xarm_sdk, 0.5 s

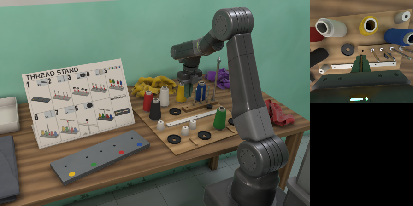R 604 -41 98, 0 0 -100, 9 -100 0, 7. Base. Camera -488 649 777, 78 -37 -50, -41 -91 3
arm.set_servo_cartesian([603.5, -41.4, 97.5, -179.9, 0.0, 4.9])
arm.set_gripper_position(53)
base.move(0.0, 0.0, 0.0)

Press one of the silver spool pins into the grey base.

arm.set_servo_cartesian([575.2, 46.0, 162.5, -180.1, 0.1, 4.9])
arm.set_gripper_position(0)
